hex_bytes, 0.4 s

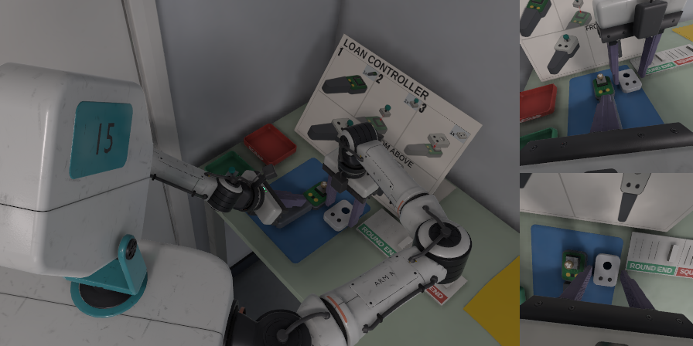R 213 1018 702, 0 100 0, 63 0 -78, 68. L 109 1005 724, 67 63 40, 51 1 -86, 0. Base. Camera 1051, 1 78 63, 100 -1 0

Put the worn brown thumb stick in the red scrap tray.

8126CE633800800800783800800800800800800FFF800800800
